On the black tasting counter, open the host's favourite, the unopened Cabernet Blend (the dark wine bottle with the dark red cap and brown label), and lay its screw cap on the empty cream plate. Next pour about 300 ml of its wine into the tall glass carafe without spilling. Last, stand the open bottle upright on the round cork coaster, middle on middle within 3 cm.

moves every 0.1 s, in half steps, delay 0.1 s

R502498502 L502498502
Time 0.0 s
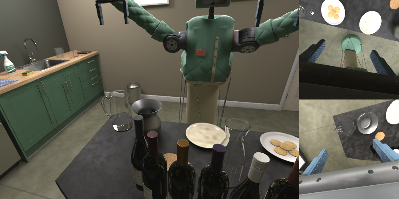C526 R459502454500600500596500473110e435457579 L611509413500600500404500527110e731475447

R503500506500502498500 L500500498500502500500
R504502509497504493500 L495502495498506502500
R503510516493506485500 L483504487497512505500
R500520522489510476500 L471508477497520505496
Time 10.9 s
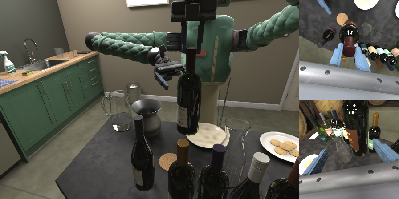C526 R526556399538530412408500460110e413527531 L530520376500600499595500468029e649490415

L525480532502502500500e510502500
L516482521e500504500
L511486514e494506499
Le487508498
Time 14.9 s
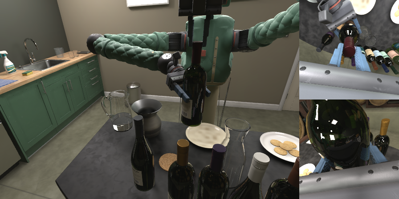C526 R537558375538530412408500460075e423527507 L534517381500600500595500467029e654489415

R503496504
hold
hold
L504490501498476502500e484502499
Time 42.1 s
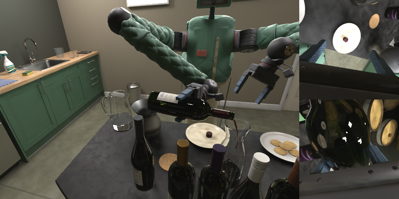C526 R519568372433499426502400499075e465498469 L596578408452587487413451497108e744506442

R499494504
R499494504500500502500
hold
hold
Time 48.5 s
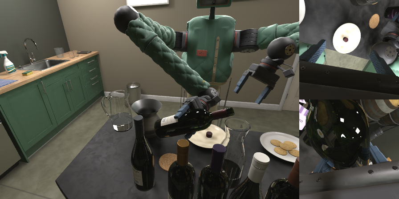C526 R522586371436515424453415522075e472499464 L596578408452587487413451497108e744506442

R500512502486500472500
R500512502486502470500 L501496504
R497510505484502470500
R491506506483504473500
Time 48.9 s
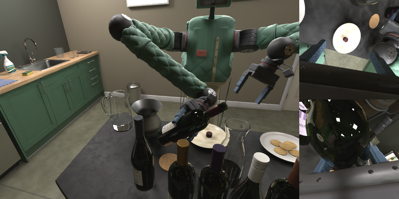C526 R522590371440521423435431532075e464507466 L597578408452587487413451497108e744506442

R483504507484506472500
R479500508482506471500
R476498511482508471500
R474498511483510473500
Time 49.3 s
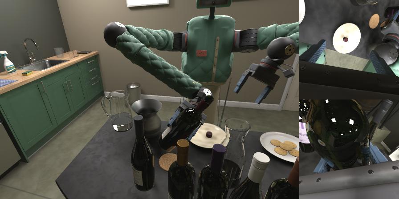C526 R518591372441525423423453543075e456515471 L597578408452587487413451497108e744506442

R476500511483510473500
R476504511482510471500
R478506510483510473500
R478512510483510473500
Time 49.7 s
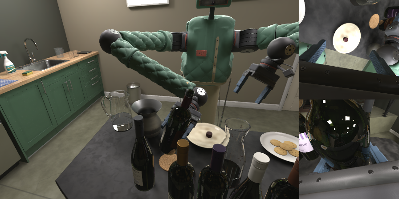C526 R513593373441527424419477554075e448523475 L597578408452587487413451497108e744506442

R480520510483510473500e483540509
R483534507486508478500
R489546506491506483500
R493546505494504491500
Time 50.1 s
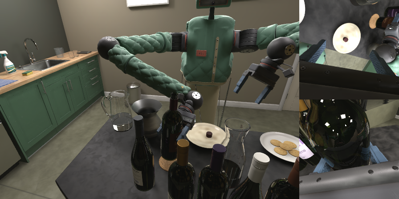C526 R510601374441529424421498561075e445532478 L597578408452587487413451497108e744506442

R497538505
R499522504
R501512506
R501500504
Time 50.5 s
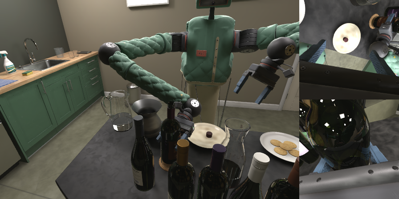C526 R509608374441529425421499561075e445537477 L597578408452587487413451497108e744506442

hold
hold
hold
hold
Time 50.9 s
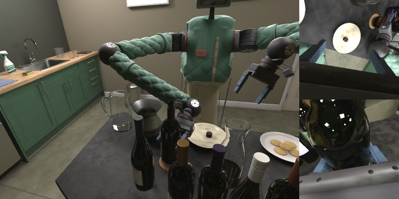C526 R509608374441529425421499561075e445537477 L597578408452587487413451497108e744506442

R499500504
R499506504
R498496502
L498498502
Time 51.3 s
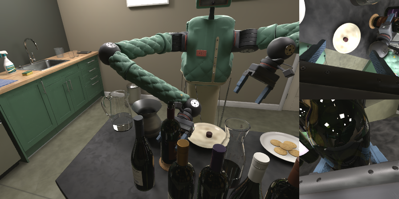C526 R509608374441529425421500561075e445537477 L597578408452587487413451497108e744506442

hold
R499496504
hold
hold
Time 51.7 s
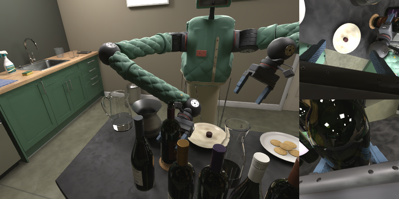C526 R509608374441529425421500561075e445537477 L597578408452587487413451497108e744506442

hold
hold
hold
hold
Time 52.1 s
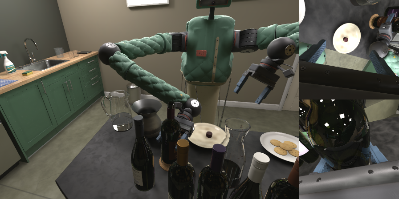C526 R509608374441529425421500561075e445537477 L597578408452587487413451497108e744506442

R501496504500500500525
hold
hold
R498498502
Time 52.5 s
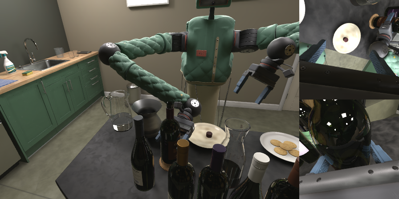C526 R509608375441529425421500561100e445537477 L597578408452587487413451497108e744506442

R499498504
R504496511
R514494522500500500505
R528490539
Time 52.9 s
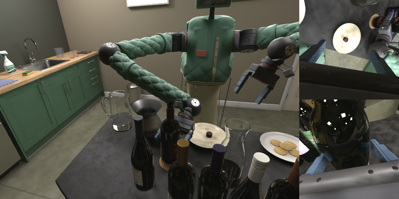C526 R511608377441529425421499561105e445537477 L597578408452587487413451497108e744506442

R539486556500500500504
R550478568e512496488
R552468571
R546458560
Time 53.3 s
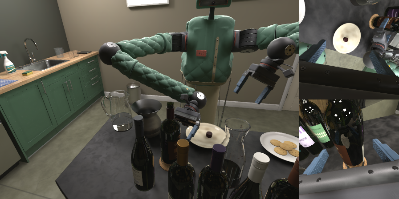C526 R521603390442530424421499561109e447536475 L597578408452587487413451497108e744506442

R533452547
R518462529
R510476518
hold
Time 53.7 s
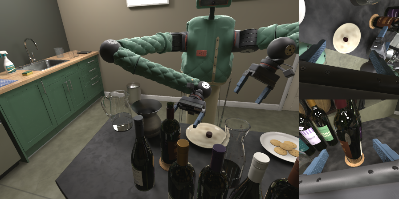C526 R527596397441530425421499561109e447533475 L597578408452587487413451497108e744506442

R501494504
hold
hold
hold
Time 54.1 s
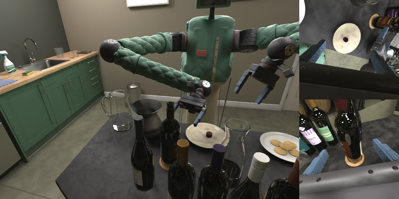C526 R527595397441530425421499561109e448533475 L597578408452587487413451497108e744506442

hold
R496498503
R493498503
hold
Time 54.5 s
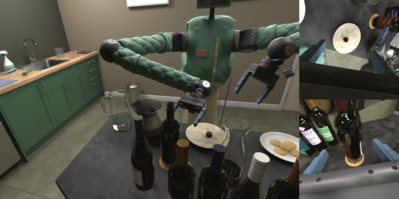C526 R526595397441530425421499561109e447533475 L597578408452587487413451497108e744506442

hold
hold
hold
hold
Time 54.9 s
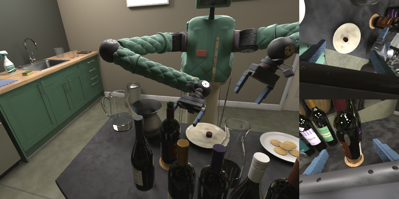C526 R526595397441530425421499561109e447533475 L597578408452587487413451497108e744506442

hold
hold
hold
hold
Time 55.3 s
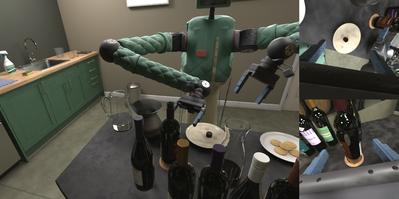C526 R526595397441530425421499561109e447533475 L597578408452587487413451497108e744506442

hold
hold
hold
hold
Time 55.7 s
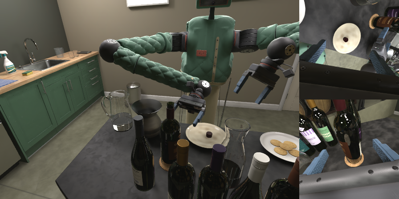C526 R526595397441530425421499561109e447533475 L597578408452587487413451497108e744506442

hold
hold
hold
hold
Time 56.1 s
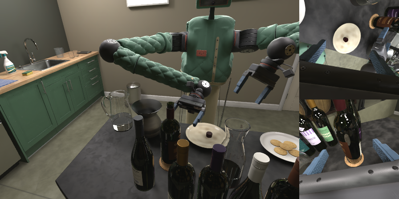C526 R526595397441530425421499561109e447533475 L597578408452587487413451497108e744506442

hold
hold
hold
hold
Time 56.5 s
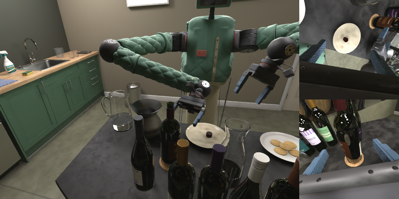C526 R526595397441530425421499561109e447533475 L597578408452587487413451497108e744506442

hold
hold
hold
hold
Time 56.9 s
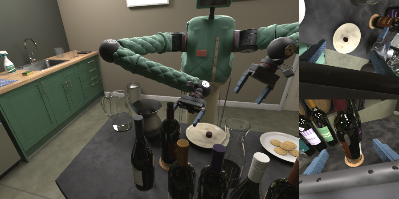C526 R526595397441530425421499561109e447533475 L597578408452587487413451497108e744506442

hold
hold
hold
hold
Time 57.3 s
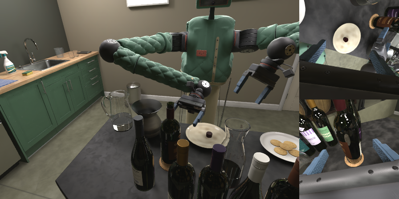C526 R526595397441530425421499561109e447533475 L597578408452587487413451497108e744506442

hold
hold
hold
hold
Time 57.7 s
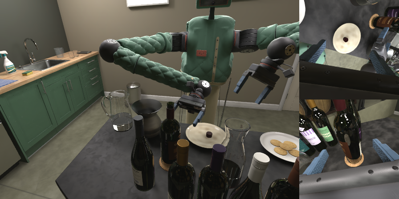C526 R526595397441530425421499561109e447533475 L597578408452587487413451497108e744506442

hold
hold
hold
hold
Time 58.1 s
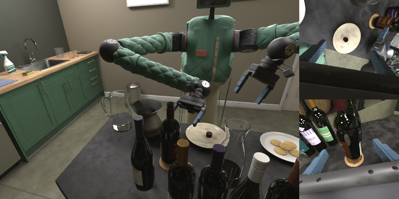C526 R526595397441530425421499561109e447533475 L597578408452587487413451497108e744506442

hold
hold
hold
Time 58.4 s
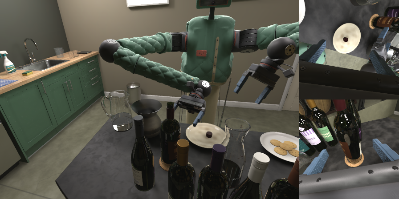C526 R526595397441530425421499561109e447533475 L597578408452587487413451497108e744506442

hold
hold
hold
hold
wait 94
done
